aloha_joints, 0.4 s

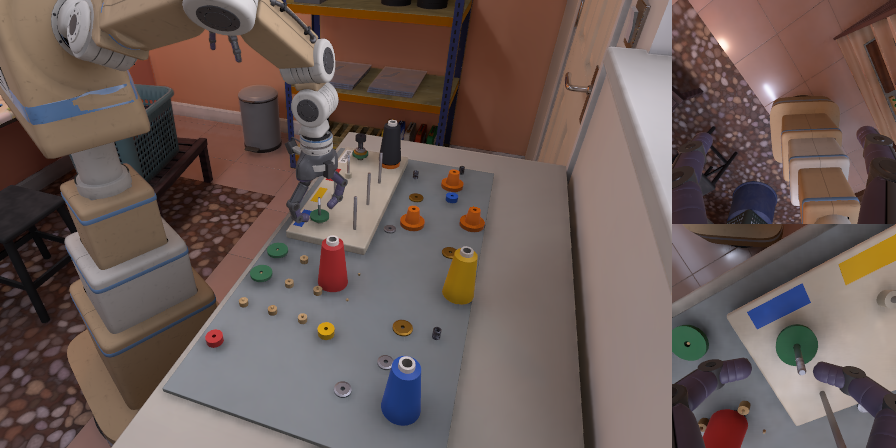R joints -29 117 -8 110 -45 9 118, 271 -529 921, 0 0 -100, 100 2 0, 50, tips 0 -35 133, 0 32 132. L joints 120 3 -121 74 -70 35 -111, 455 134 1057, 0 0 -100, 0 -100 0, 126, tips 0 75 146, 0 -74 147. Torso joints 548. Base. Camera -206 -1146 1480, 52 61 -60, 76 -65 0
[2.088, 0.056, -2.115, 1.288, -1.218, 0.618, -1.941, 1.00, 0.000, 0.075, 0.146, 0.000, -0.074, 0.147, -0.498, 2.043, -0.135, 1.919, -0.791, 0.166, 2.067, 0.40, 0.000, -0.035, 0.133, 0.000, 0.032, 0.132, 0.548, 0.000, 0.000, 0.000]

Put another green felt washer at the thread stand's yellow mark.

[2.087, 0.056, -2.117, 1.284, -1.217, 0.619, -1.943, 1.00, 0.000, 0.075, 0.146, 0.000, -0.074, 0.147, -0.021, 2.016, -0.708, 2.093, -0.728, 0.062, 2.286, 0.40, 0.000, -0.034, 0.132, 0.000, 0.034, 0.133, 0.548, 0.000, 0.000, 0.001]
